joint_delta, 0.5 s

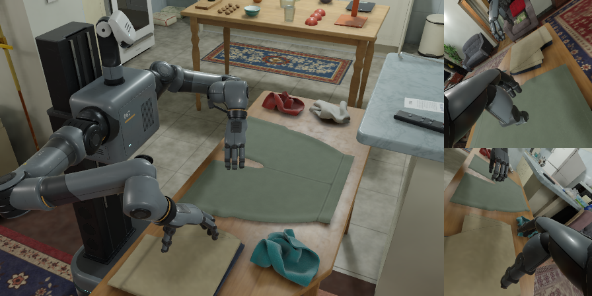R joints 2 91 15 108 119 -75 -35, 491 -368 885, -1 1 -100, 58 82 0, 96, tips 17 -13 122, 29 106 123, 6 107 125, -18 107 121. L joints 53 52 -38 130 79 -77 8, 460 25 847, 1 1 -100, -32 95 0, 44, tips 17 -17 123, 26 -77 125, 6 -77 124, -15 -77 121. Torso joints 438. Base. Camera 855 -1006 1657, -32 76 -57, 93 37 -1

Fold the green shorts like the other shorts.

Rt500500500i500500500m500500500r500500500 L524405407520464513480500t500501500i500500500m500500500r500500500
